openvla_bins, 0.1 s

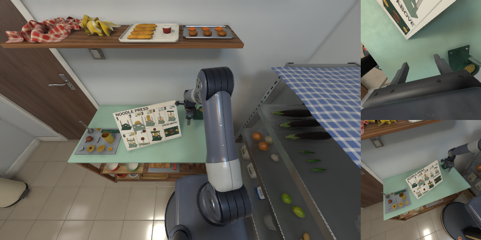R 59 -5 878, 0 61 79, 0 -79 61, 69. Base. Head 0 52. Camera 849, 0 -62 -79

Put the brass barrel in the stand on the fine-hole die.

114 134 118 128 128 128 160 128 128 128 128 128
